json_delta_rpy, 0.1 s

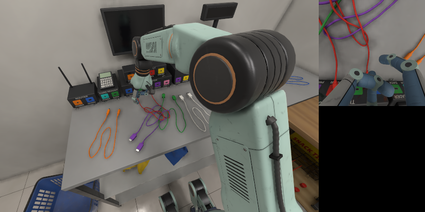R 547 113 60, 5 16 -99, 30 94 17, 36, tips 0 29 102, 21 12 146, -21 12 147. Base. Head -21 47. Camera 90 182 490, 64 -24 -73, -35 -94 0

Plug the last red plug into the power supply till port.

{"arm": {"position": {"x": 3.2, "y": -0.1, "z": 0.5}, "rotation": {"roll": 0.0, "pitch": 0.0, "yaw": -2.3}}}
